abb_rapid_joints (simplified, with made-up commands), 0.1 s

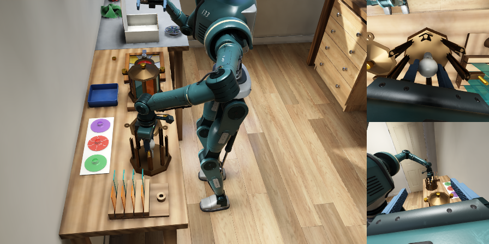R joints 19 32 13 124 -60 84 -39, 346 -160 388, 3 100 -7, 100 -3 8, 110. L joints -49 103 23 108 -90 61 -167, 367 432 93, 0 0 -100, 23 97 0, 44. Torso joints 494. Base. Camera 286 1304 1033, -4 -73 -69, -100 6 0
T_ROB_R: MoveAbsJ [19.0,31.9,13.1,124.0,-60.3,84.4,-39.4], v10, fine, tool0;
T_ROB_R: g_MoveTo 110.0;
T_ROB_L: MoveAbsJ [-49.3,103.1,22.6,108.1,-90.3,61.2,-167.4], v10, fine, tool0;
T_ROB_L: g_MoveTo 43.7;
Set_torso [493.7];
Set_base [0.0,0.0,0.0];

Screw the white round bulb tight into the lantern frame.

T_ROB_R: MoveAbsJ [19.1,31.9,13.1,124.0,-60.3,84.4,-39.3], v10, fine, tool0;
T_ROB_L: MoveAbsJ [-50.0,103.4,22.6,107.8,-89.7,60.7,-167.7], v30, fine, tool0;
T_ROB_L: g_MoveTo 40.8;
Set_base [-0.2,0.2,0.0];
